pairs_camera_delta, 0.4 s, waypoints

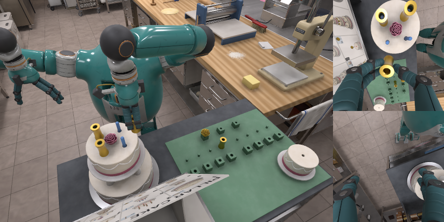R -478 -42 749, 2 71 71, 100 -7 4, 126, tips 0 -75 146, 12 74 147, -12 74 147. L -93 25 578, 3 71 71, -17 -69 70, 18, tips 0 18 145, 12 -17 146, -12 -18 147. Base. Camera 786, -2 -71 -71

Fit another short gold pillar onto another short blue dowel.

R: position x=+0 y=+0 z=+0 rotation rx=+0.0 ry=+0.1 rz=+0.0 | L: position x=-40 y=+10 z=-14 rotation rx=-0.2 ry=+1.9 rz=+1.7 grip=-15 thumb thumb_x=+0 thumb_y=-9 thumb_z=-3 index index_x=+0 index_y=+7 index_z=-2 middle middle_x=+0 middle_y=+8 middle_z=-3
